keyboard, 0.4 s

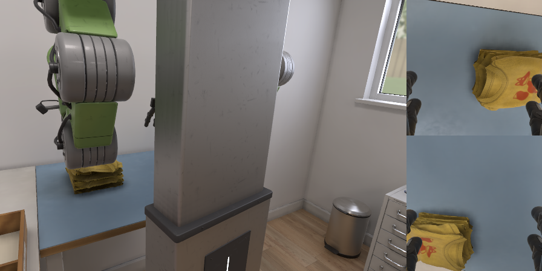R -150 257 922, -19 97 15, 56 23 -80, 126, tips 18 -74 146, 18 74 146, -18 74 146, -18 -74 146. L -383 259 771, -8 97 23, -58 -23 78, 126, tips 18 74 147, 18 -74 147, -18 -74 147, -18 74 147. Base. Camera 1282, 2 27 96, 100 -7 0

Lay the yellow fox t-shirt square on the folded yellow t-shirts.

R> d25 r7 s13 L> d12 r7 s21 i1 j1
